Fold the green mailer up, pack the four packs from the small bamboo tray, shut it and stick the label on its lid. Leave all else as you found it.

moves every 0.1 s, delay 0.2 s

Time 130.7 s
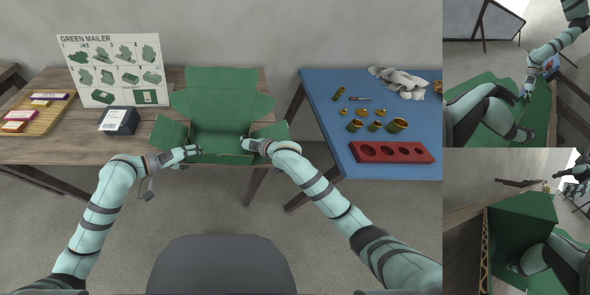C556 R526628346507558581400500509000t512533604i518542605m501542605e591612255 L476612316551580532432560459055t513495605i518427605m503427605e410618232 E500548

L475495535502492498500e499497517
Rm501490494 L473497535502491499500e499497516
L473498535501491499500e499497517
L473498536501491499500e500496519
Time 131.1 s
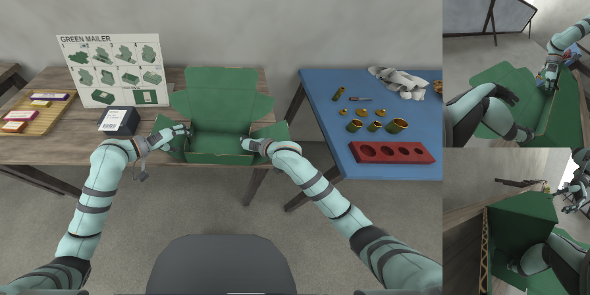C556 R526628346507558581400500509000t512533604i518542605m504542605e591612254 L466608331549578539439563451055t513495605i518427605m503427605e410617240 E500548

Rm498492495 L475498535501492499500e501496519
L486498532501495500500
L496499529
Rt502526488m500491495 L501500527
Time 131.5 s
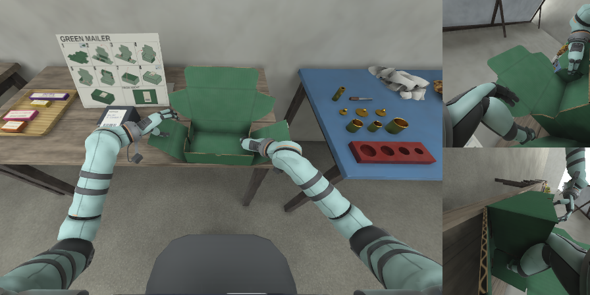C556 R526628346507558581400500509000t513532604i518542605m505542605e591612254 L455607347545577545447564445055t513495605i518427605m503427605e409615248 E500548

Rm501490494 L502499525
L501498515
L499498501
L495498480
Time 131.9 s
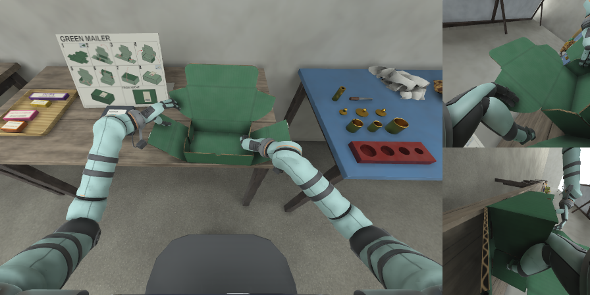C556 R526628346507558581400500509000t512532604i518542605m503542605e591612254 L455607359545577546447564445055t513495605i518427605m503427605e411612259 E500548

L490496464501501500500m500499501e490507469
L477492466501505498500e482500473
L463489476501508498500e473491484
L457487482502509498500
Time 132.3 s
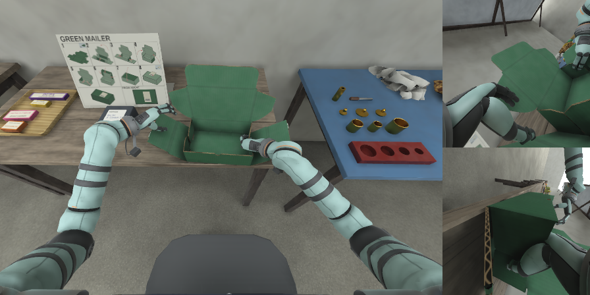C556 R526628346507558581400500509000t512532604i518542605m502542605e591612254 L451606349545576546446565446055t513495605i518427605m503426605e408613252 E500548

Rt503526487i498484492m503489493 L456488484502509497500
L457493485502510497500
L462501486502511497500
L480520492501509498500
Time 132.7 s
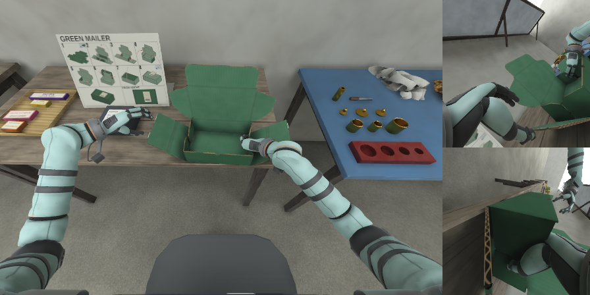C556 R526628346507558581400500509000t512532604i518542605m502541605e591612254 L433601341554573542442568455055t513495605i518427605m503426606e397608246 E500548

L498538498501507498500
L507546501501506499500
L509542502501505499500
L506525501
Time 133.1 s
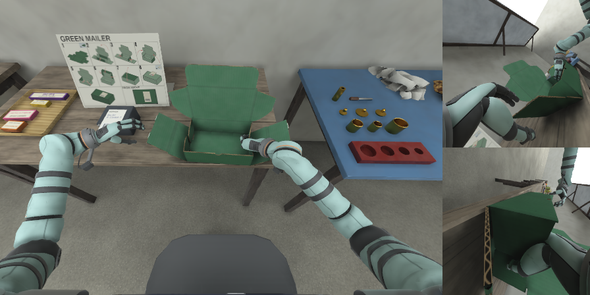C556 R526628346507558581400500509000t512532604i518542605m502542605e591612254 L426613338562570536440572464055t513495605i518427605m503426606e396607246 E500548

L502507499
hold
hold
hold
